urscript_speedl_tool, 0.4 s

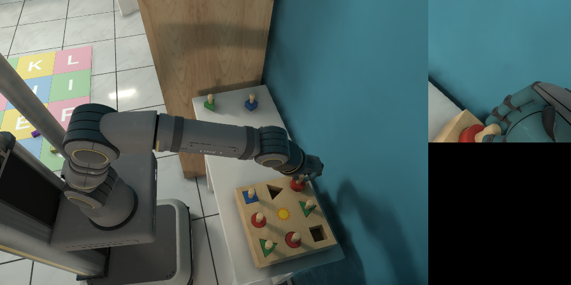R 200 613 297, 1 100 0, 99 -1 14, 8, tips 13 29 104, 20 49 105, 5 50 105. Base. Camera 725, -2 84 55, 100 3 0

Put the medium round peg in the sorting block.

speedl(in_tool([0.002, -0.002, 0.024, 0.00, 0.00, 0.00]), a=5)
rq_move(255)
set_thumb([0.000, 0.000, 0.000])
set_index([-0.002, -0.004, -0.001])
set_middle([0.000, 0.000, 0.000])
set_base([0.000, 0.000, 0.000])
